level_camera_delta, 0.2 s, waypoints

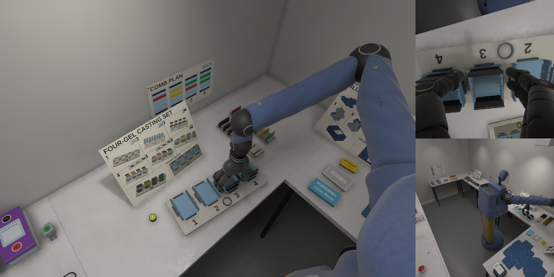R 153 937 538, 0 100 -2, -92 -1 -40, 91, tips 0 -55 176, 15 54 179, -15 61 178. Base. Camera 1001, 4 77 64, 100 -5 0

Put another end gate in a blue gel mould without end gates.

R500483501500500499498t500499500i500501500m500493500 B500500500
